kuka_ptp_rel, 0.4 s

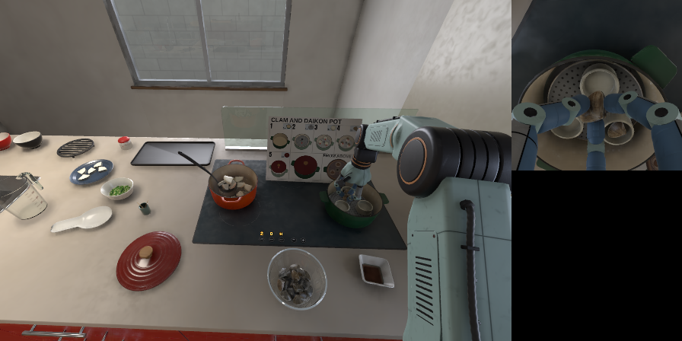R joints 11 43 74 1 58 -21, 595 -115 126, -1 0 -100, 99 17 -1, 17, tips 0 -16 146, 15 8 146, -15 8 146. Torso joints 311. Base. Camera 54 212 719, 75 2 -66, 3 -100 0

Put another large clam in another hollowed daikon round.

PTP_REL {A1 -0.05, A2 1.14, A3 0.27, A4 0.01, A5 -1.39, A6 0.03}
GRIP(2.5)
